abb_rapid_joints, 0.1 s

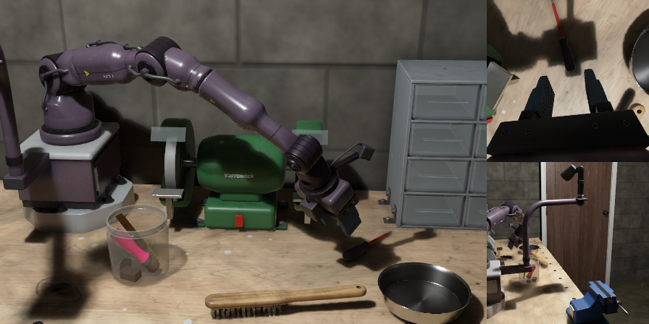R joints 36 73 19 50 18 51 -85, 567 -201 99, 39 37 -84, 68 -73 -1, 46. Camera 479 -1205 617, -8 92 -38, 100 8 -1
MoveAbsJ [36.4,72.7,18.9,50.0,17.8,50.8,-85.0], vmax, fine, tool0;
g_MoveTo 45.6;

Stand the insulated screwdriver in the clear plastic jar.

MoveAbsJ [35.4,78.1,20.4,45.3,18.6,49.1,-86.8], vmax, fine, tool0;
